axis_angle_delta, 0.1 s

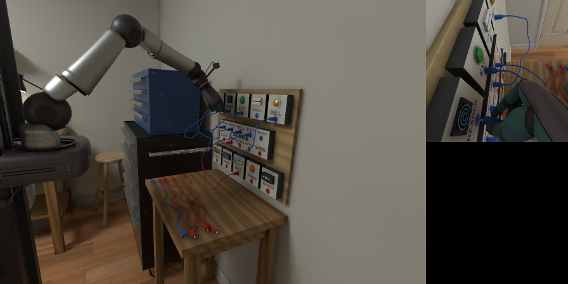R 733 110 377, 69 18 -70, -14 -92 -38, 2, tips 15 32 125, 16 55 127, 6 44 67, -10 41 60, -21 40 54. Base. Camera 200 -785 456, 46 86 -23, 89 -46 4

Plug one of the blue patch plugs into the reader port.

position: 0.3 0.0 0.0; rotation: -0.31 0.95 0.09 0.2; gripper: 0.0; thumb: 0.0 0.7 -0.2; index: 0.1 -0.8 -0.2; middle: 0.0 0.0 0.0; ring: 0.0 0.0 0.0; little: 0.0 0.0 0.0
